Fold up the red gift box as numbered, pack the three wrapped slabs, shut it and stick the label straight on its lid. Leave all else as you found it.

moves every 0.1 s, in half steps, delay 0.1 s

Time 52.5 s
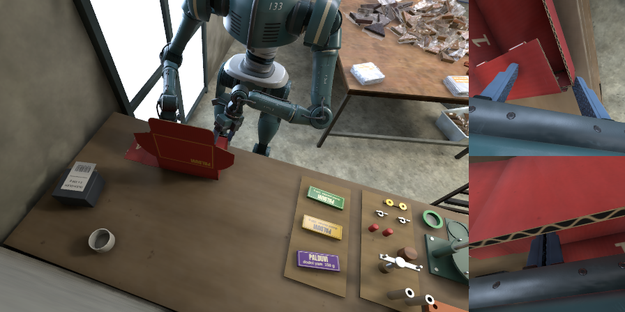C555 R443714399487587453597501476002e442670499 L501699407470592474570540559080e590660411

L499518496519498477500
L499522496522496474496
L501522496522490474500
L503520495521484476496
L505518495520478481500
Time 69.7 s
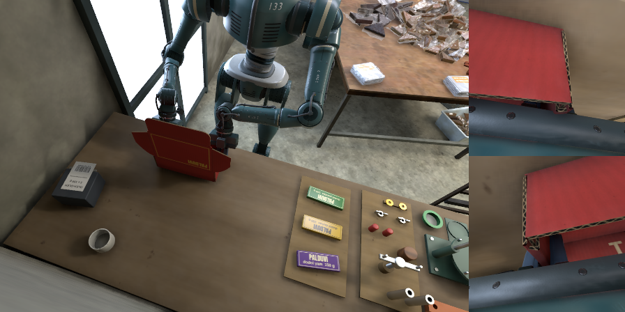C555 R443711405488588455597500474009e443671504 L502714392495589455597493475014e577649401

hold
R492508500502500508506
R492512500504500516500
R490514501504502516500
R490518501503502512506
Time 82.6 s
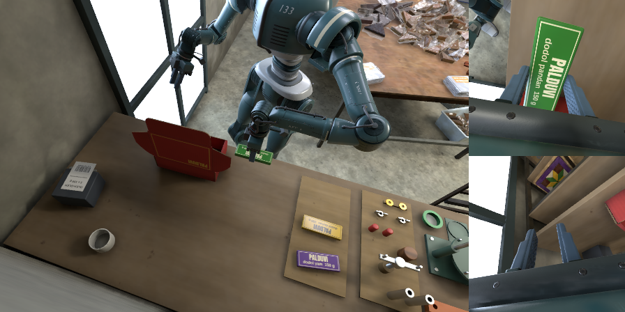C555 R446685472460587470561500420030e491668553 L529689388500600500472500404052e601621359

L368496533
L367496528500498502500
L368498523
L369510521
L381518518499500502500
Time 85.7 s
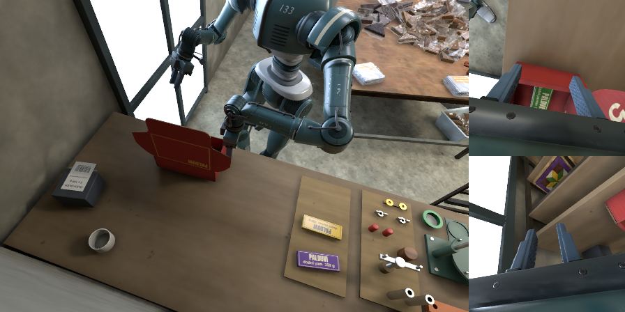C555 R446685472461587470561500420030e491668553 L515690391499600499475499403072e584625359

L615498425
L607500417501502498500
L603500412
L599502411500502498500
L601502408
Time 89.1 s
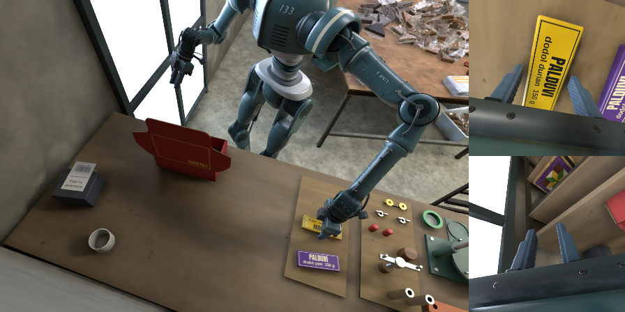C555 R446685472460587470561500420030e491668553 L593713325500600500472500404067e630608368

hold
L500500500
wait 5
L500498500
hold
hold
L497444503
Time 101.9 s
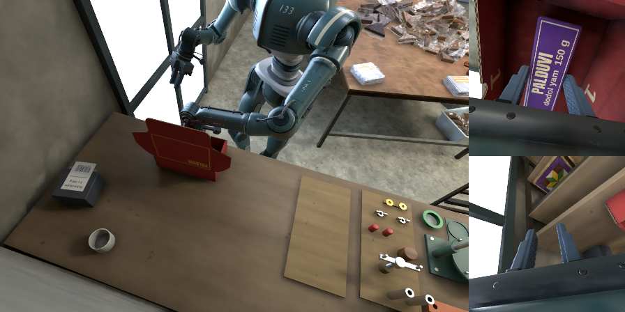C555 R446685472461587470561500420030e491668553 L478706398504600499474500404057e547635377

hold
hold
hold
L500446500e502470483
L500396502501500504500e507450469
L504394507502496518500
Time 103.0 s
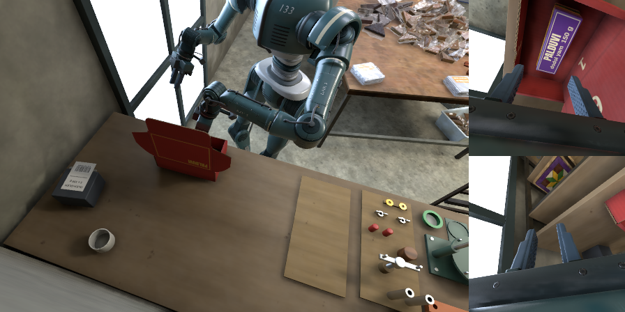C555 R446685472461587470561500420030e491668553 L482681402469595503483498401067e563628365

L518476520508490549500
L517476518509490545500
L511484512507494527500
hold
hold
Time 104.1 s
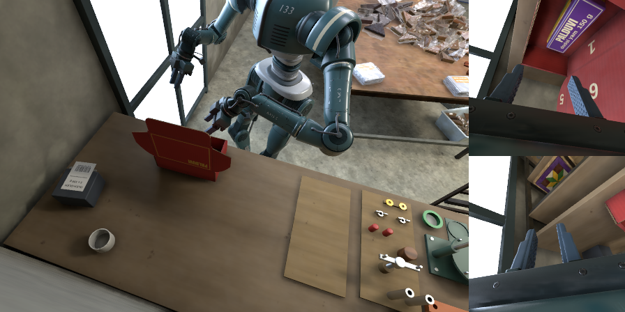C555 R446685472461587470561500420030e491668553 L486675406438578506491500400067e584634363

Le509552529
Le508554533
L498500500e507554535
Le504554540
Le503554545
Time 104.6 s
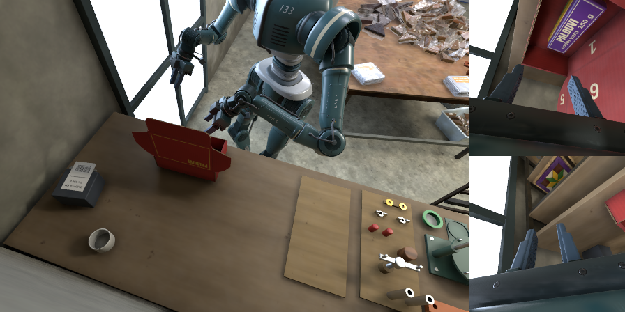C555 R446685472461587470561500420030e491668553 L485675406437578506491500400067e586648371

Le501550545
hold
L500500502
hold
hold
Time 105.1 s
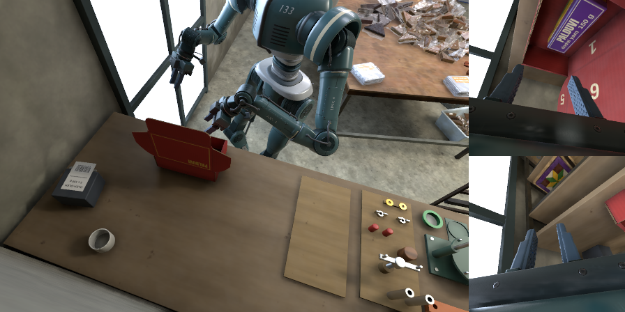C555 R446685472460587470561500420030e491668553 L486675406437578505492500400067e587657379

hold
B500498504
B501494514
B501489527
B501484540
B502480552
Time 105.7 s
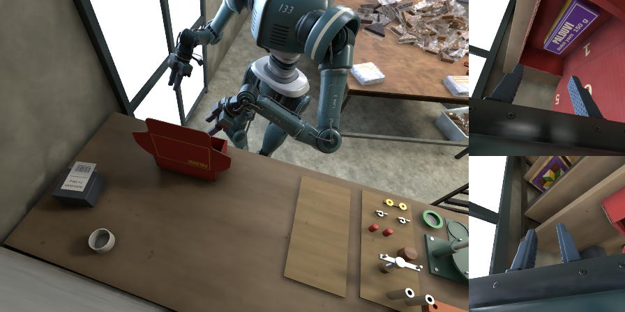C555 R444685468462587468565500424030e486668552 L488675404437578502498500400067e590657382

B503476561
B504474567
B504472571
B504471574
B503472572
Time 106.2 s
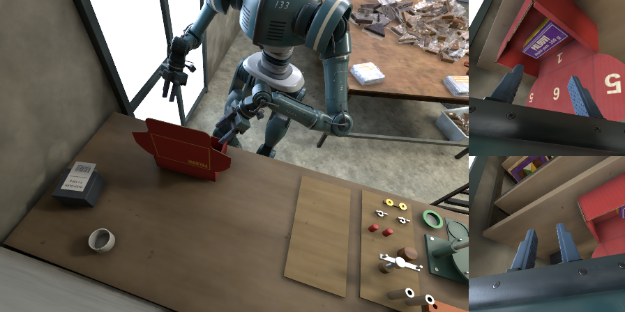C555 R442685448472587459582500443030e463668541 L501675397439578486523500403067e604657400

B503474568
B503476562
B503479553
B502483543
B501488531
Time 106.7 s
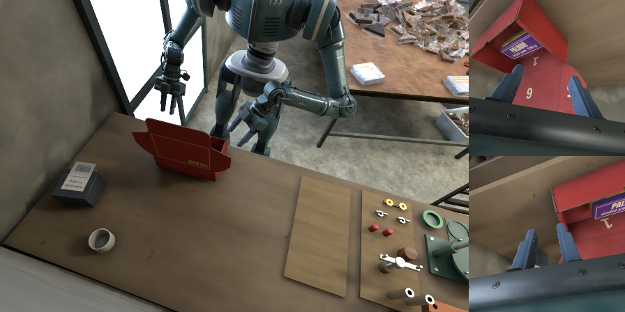C555 R445685429482587454593500464030e442668523 L514675393444578472545500411067e614657422

B501494517
hold
hold
hold
L500500500
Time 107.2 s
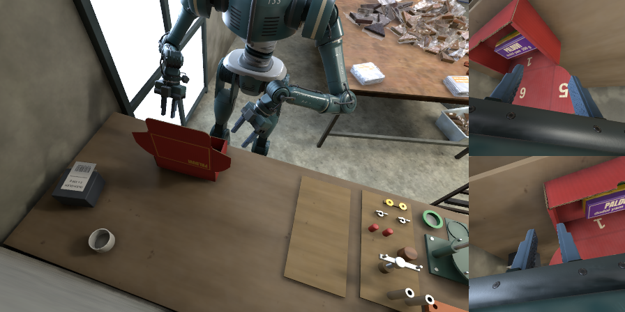C555 R446685426484587453595500468030e438668518 L516675393445578469549500413067e615657427

hold
hold
R480484470496476499540 L495492481500500500518
R460468440491454498540 L488484462
R451464430489446499540 L484484453
R454464431489446499540 L484484453
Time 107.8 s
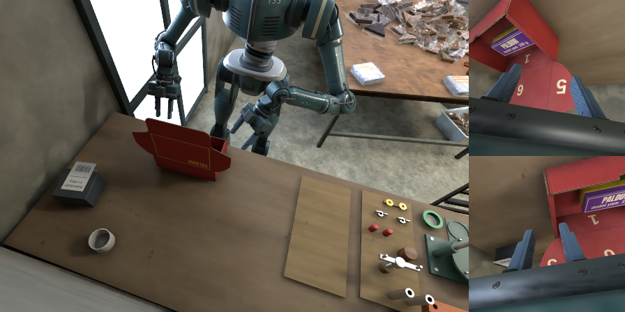C555 R442681419493585448599499485041e432664515 L515673389445578469549500413077e613656425

R454460433487446499535 L486482454
R454460433487444499500 L486482454
R453462436489444499500 L486482454
R456464441489450499500 L487484458
R475478465492470500500 L492490475
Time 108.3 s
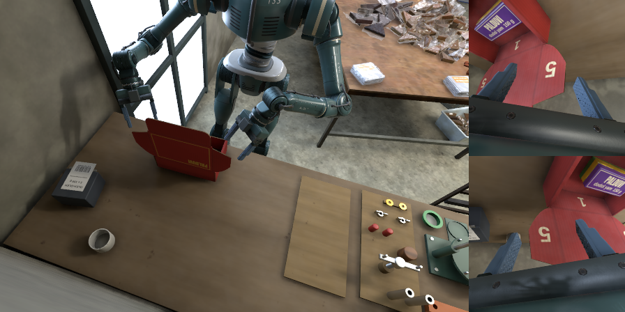C555 R429670401524580444593498537085e421653502 L511669376445578470549500413085e606653419

R493492489
hold
hold
hold
hold
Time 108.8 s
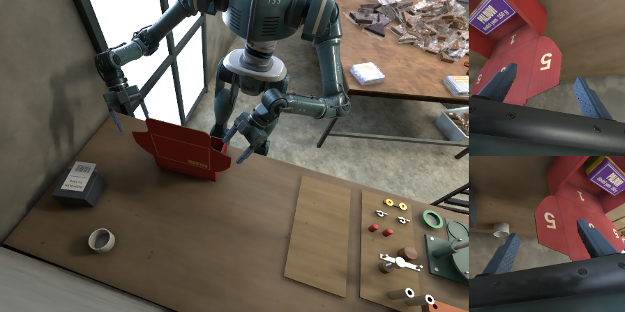C555 R425667396531578445587500549085e420651496 L510668373445578469549500413085e604652417

hold
L502502500
hold
L500500500500498500500
L500500500
hold
R508508483 L485510489
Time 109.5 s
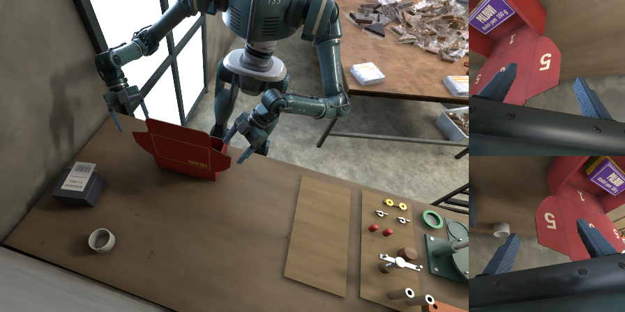C555 R425667396531578445587500549085e420651496 L510668373445578469550500413085e604652417

R522522455502498500500 L460524473
R530538441 L446538464
R531548443 L446548464
R525540461500510500489 L459540477500492500489
R514518488500524502500 L483518496500478500500
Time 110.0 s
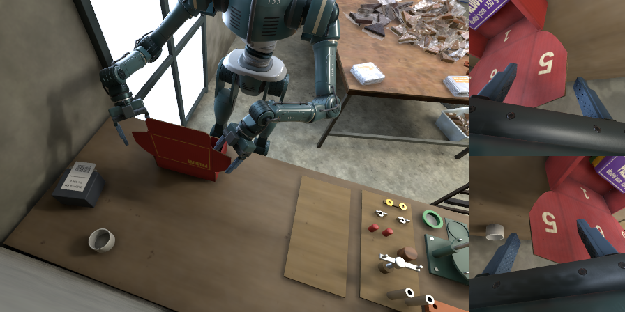C555 R431675385532578446587499550085e425653486 L500676366445578469549501413085e594653416

R506504509500534502477 L499502511500468500477
R506498515498536500500e513524528 L502498516498464500500
R508498515500536500482 L500500516498462500481
R514500513500536500500 L494500518500464500500
R521500511500534500480 L489500521500466500480
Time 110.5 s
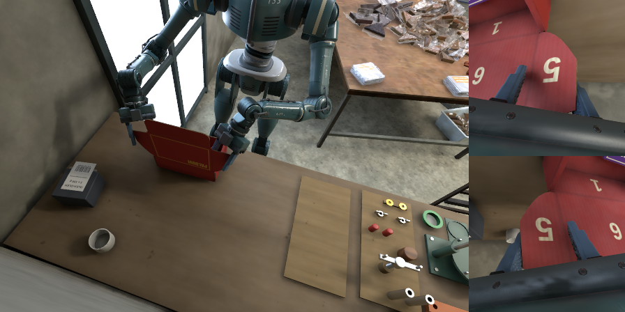C555 R433677386513578439598500521054e428658491 L498678367457578455573500431055e589657419

R521500511500534500500 L490500519500464500500
R519500510500536500482 L490500519500464500482
R519500510500536500500 L490500517500464500500
R520498514500534500492 L491498523500464500492
R522494521502536500500 L493494531500464498500
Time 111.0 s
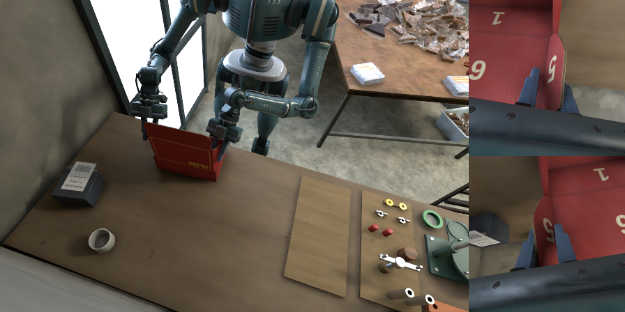C555 R437677389492578438599500487023e435664492 L496678372474578443591501459022e578661424

R522488530500528500500 L495490538498472499500
R521486534500512500500 L500486539498486500500
R518488529502502500497 L500488533500496500497
R511492518 L502492522e500500500
R505496511500500500500 L500496515
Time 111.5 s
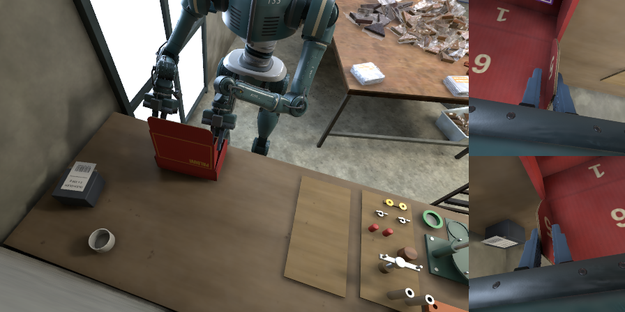C555 R442674396481578441595500468016e439667494 L496675381486578439598500479017e571663428

hold
R500500502
R500500500500500500484 L500500500500500500483
hold
hold
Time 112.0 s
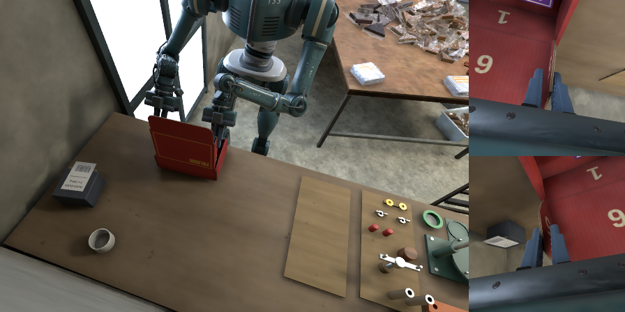C555 R443674398480578441595500468008e439667495 L496675383487578439598500479009e571663428

hold
hold
R500500498500500500500
hold
hold
R503510512483500504500 L501508512484502502500
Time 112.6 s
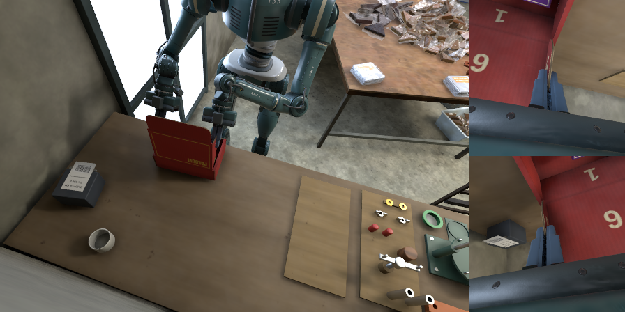C555 R443674398480578441595500468002e439667495 L496675383486578439598501479002e571663428

R506520523467500508500 L504516526467502506500
R508524531461500508500 L508522531461502508500
R507524527461502508500 L505522528461500508500
R506526525461502510500 L506526525461500508500
R506526523463500509500 L506528523463500507500e530512519
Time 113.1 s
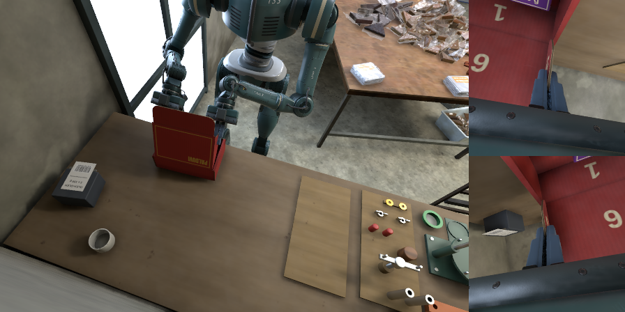C555 R444679403475557421595498468002e444671516 L497679389482557420598502479002e580668434

R505528521463500509500 L505530521463500507500e524510514
R504528517463500509500 L505532519463500507500
R504528516463500509500 L504534517463500507500
R505528513465500509500 L504532516465500507500
R506518509481500505500 L502522510479500505500
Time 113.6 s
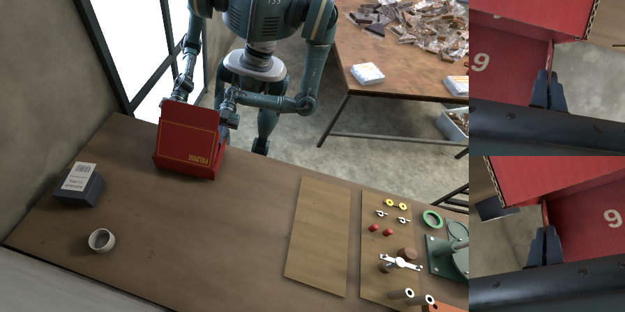C555 R445687408471521407595495470002e465675535 L498686394478522405597502478002e586672439

R505506503494500501500
hold
hold
L502504500501500498515
hold
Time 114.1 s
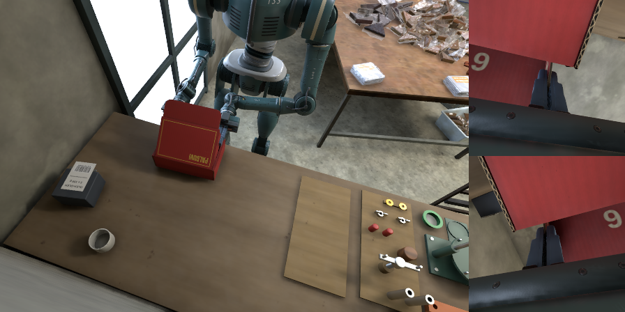C555 R446690410470512405595495470002e479676535 L499688395477512403597503477002e586672441

hold
hold
L503498505
L515496542
L531494573502504500500e533508523
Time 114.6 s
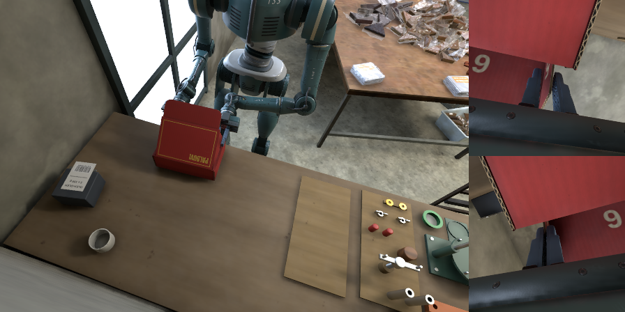C555 R446690410471513405595495470002e477676536 L499689396477512403597502477017e586672441

L552482557511524495500e586488490
L568472524521546486540e640454456
L563460505528556479540e645426436
L543448497530556474540e615406425
L516440492529550470540e569404421
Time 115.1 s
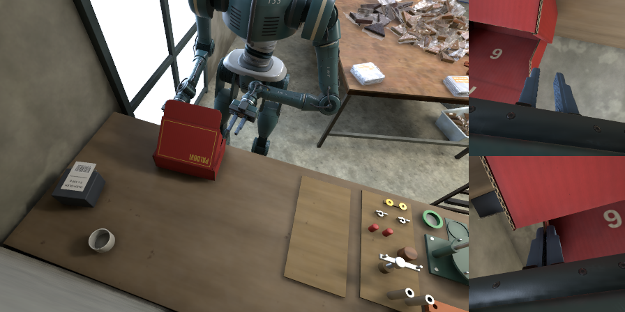C555 R446689410471513405595495470002e477676535 L513683407453529417587499450027e612665435

L497440486525540469534e523412422
L485442483523536467500
L486444485525536467500
L488444486525536467500
L486446485524538465500
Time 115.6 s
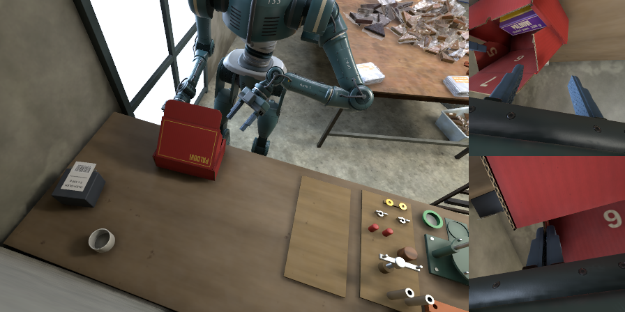C555 R446689410471513405595495470002e477676536 L513666404439562451558493419070e619640414

L478444487523540461500
L463446491520542456500e414430445
L433464496506544449500e367442449
L409482500493544446500e330442463
L395492500484542444500e315438485
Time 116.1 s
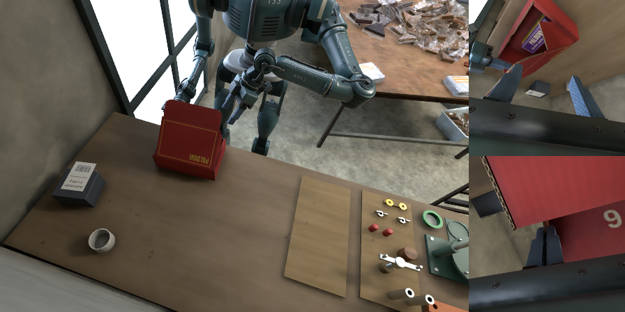C555 R446689410471513405595495470002e477676536 L503653401457589483519491402070e600619399

L391502501480540447500e313438512
L390514505480532455500e326456538
L404528514486524469500
L452542531494512485500
L495552538501504496500
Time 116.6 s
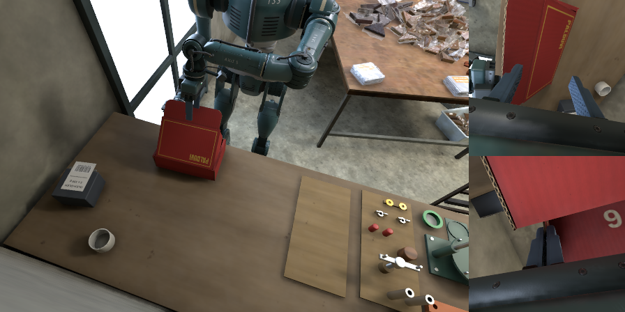C555 R446689410471513405595495470002e477676536 L474655403493597478478477405070e552606404

L507556529506500500500
L506558517508500500500
L503558505508500498500
L501556496508500498500
L499550488508500498500
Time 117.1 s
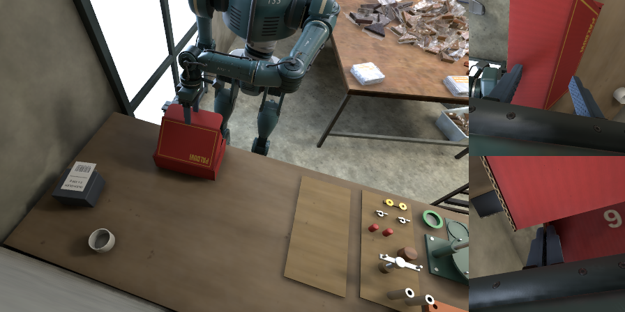C555 R446690410471512405595495470002e478676535 L474668410496599483475483405070e550614406

L498542482508498498494
L497534478506498499500
L498526476500498500492
L497518478491500504500
L498512482479500507487
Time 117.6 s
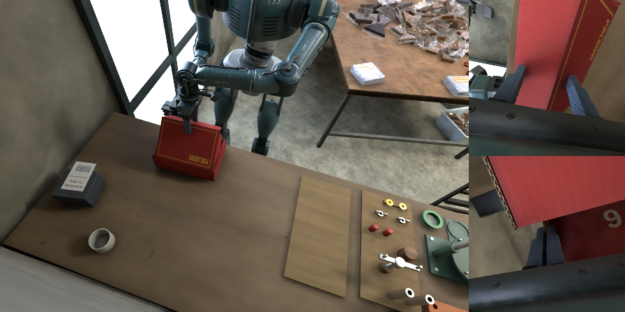C555 R446689409471513405595495470002e477676535 L473677407498600490475490404061e549619408

L498510484473498507500
L499508488475498506490e503494497
L499508490484498504492e503494497
hold
R502500501500498498500
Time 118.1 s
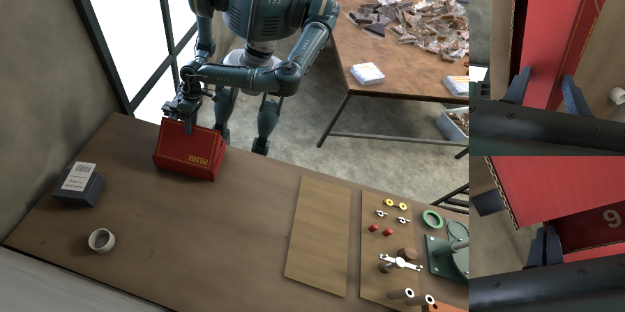C555 R446689409470512405595496469002e478676535 L472678405493596473476472407047e550617407

hold
L500508492499498502500
hold
hold
R502500501500498498515
